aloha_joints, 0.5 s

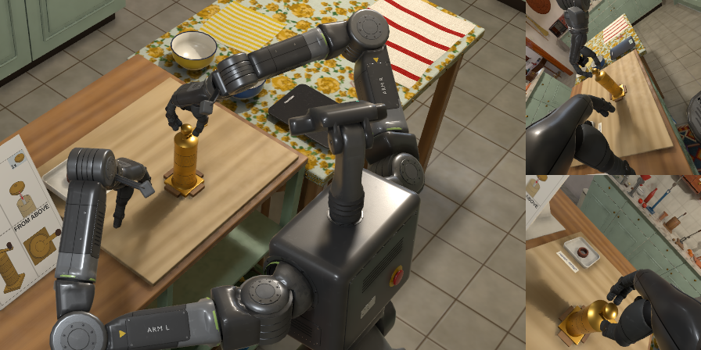R joints 132 36 -108 110 83 -65 64, 507 -101 202, 1 0 -100, 97 22 1, 32, tips 15 24 124, 23 70 125, 6 71 125, -10 41 63, -22 40 57. L joints 93 55 -54 109 111 -86 -17, 419 169 233, -1 -1 -100, -26 97 0, 94, tips 15 7 125, 24 -101 125, 6 -102 126, -10 -40 66, -21 -39 59. Torso joints 197. Base. Camera -418 1008 1571, 37 -58 -72, -78 -61 9
[1.627, 0.964, -0.944, 1.897, 1.943, -1.493, -0.294, 0.97, 0.015, 0.007, 0.125, 0.024, -0.101, 0.125, 0.006, -0.102, 0.126, -0.010, -0.040, 0.066, -0.021, -0.039, 0.059, 2.301, 0.635, -1.891, 1.918, 1.448, -1.137, 1.112, 0.33, 0.015, 0.024, 0.124, 0.023, 0.070, 0.125, 0.006, 0.071, 0.125, -0.010, 0.041, 0.063, -0.022, 0.040, 0.057, 0.197, 0.000, 0.000, 0.000]

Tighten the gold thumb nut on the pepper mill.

[1.631, 0.964, -0.942, 1.895, 1.944, -1.497, -0.294, 0.98, 0.015, 0.007, 0.125, 0.024, -0.101, 0.126, 0.006, -0.102, 0.125, -0.010, -0.040, 0.066, -0.022, -0.039, 0.058, 1.973, 0.728, -1.536, 1.662, 1.916, -1.136, -0.221, 0.32, 0.015, 0.024, 0.124, 0.023, 0.070, 0.125, 0.006, 0.070, 0.125, -0.010, 0.041, 0.066, -0.022, 0.040, 0.058, 0.196, 0.000, 0.000, 0.000]
